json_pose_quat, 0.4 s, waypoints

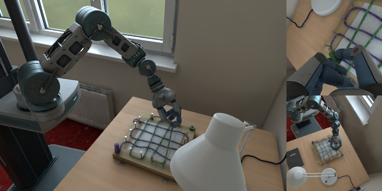R 651 95 91, 57 -29 -77, -69 34 -64, 0, tips 0 21 128, 16 0 157, 0 -19 96, -15 0 156. Base. Camera 670 -543 665, -21 79 -57, 97 25 0
{"arm": {"position": [0.651, 0.095, 0.091], "rotation": [0.178, -0.493, 0.800, -0.291], "gripper": 0.000, "thumb": [0.000, 0.021, 0.128], "index": [0.016, 0.000, 0.157], "middle": [0.000, -0.019, 0.096], "ring": [-0.015, 0.000, 0.156]}, "base": [0.000, 0.000, 0.000]}

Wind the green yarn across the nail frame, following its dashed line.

{"arm": {"position": [0.657, 0.157, 0.091], "rotation": [0.182, -0.502, 0.794, -0.289], "thumb": [0.000, 0.029, 0.121], "index": [0.003, 0.001, 0.150], "middle": [0.000, -0.024, 0.096], "ring": [-0.002, 0.000, 0.149]}}
